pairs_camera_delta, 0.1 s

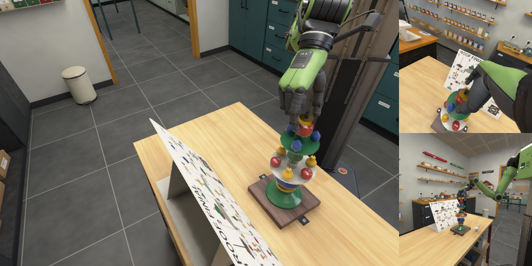R 226 -30 478, 25 86 44, -80 44 -40, 41, tips 13 6 124, 13 80 126, 7 44 74, -10 41 66. Camera 1403, -8 -74 -67

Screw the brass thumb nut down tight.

position x=+0 y=+0 z=+0 rotation rx=+0.1 ry=-0.2 rz=+0.1 grip=-9 thumb thumb_x=+2 thumb_y=+9 thumb_z=+0 index index_x=+0 index_y=-2 index_z=+0 middle middle_x=+0 middle_y=+0 middle_z=+0 ring ring_x=+0 ring_y=+0 ring_z=+0
